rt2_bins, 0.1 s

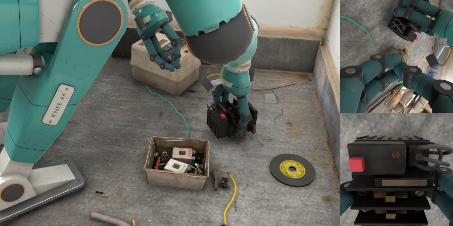R 477 -194 49, -1 -1 -100, 21 98 -1, 62, tips 0 -45 146, 12 34 146, -12 33 146. L 403 -60 166, 7 -71 -70, 31 -65 69, 0, tips 0 5 145, 12 -3 146, -12 -3 146. Camera -85 -719 651, 46 64 -61, 81 -59 0

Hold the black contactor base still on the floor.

0 128 128 125 128 128 128 160 128 128 128 128 128 128 128 128 128 128 128 128 128 128 128 255 128 128 128 128 128 128 128 128 128
